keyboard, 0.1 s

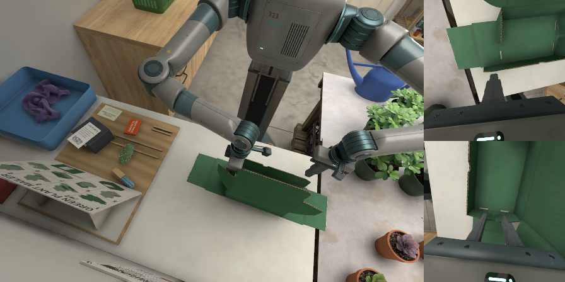R 126 785 347, -1 100 -1, -34 -2 -94, 44. L 427 763 337, -10 99 8, -94 -12 32, 0. Base. Camera 875, 5 85 53, 100 -5 0

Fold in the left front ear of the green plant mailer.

L> a3 f11 s9
